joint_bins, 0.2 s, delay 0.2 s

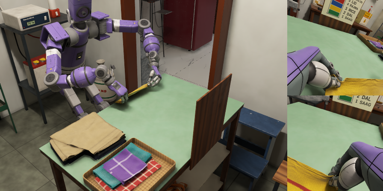R joints 86 39 -51 98 51 -70 53, 606 -111 857, -6 34 -94, 100 0 -6, 0, tips 14 38 125, 22 49 125, 5 47 125, -12 47 122. L joints 118 52 -113 91 150 -9 3, 607 109 856, -4 -82 -57, -100 1 5, 0, tips 14 -45 125, 22 -51 126, 5 -50 127, -13 -47 121. Torso joints 349. Base. Camera 1616 -1067 1766, -56 63 -54, 75 66 -2

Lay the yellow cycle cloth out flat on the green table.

136 116 127 100 131 132 114 0 128 128 128 128 128 128 128 128 128 128 128 128 115 115 150 99 112 109 138 1 128 128 128 128 128 128 128 128 128 128 128 128 128 128 128 128
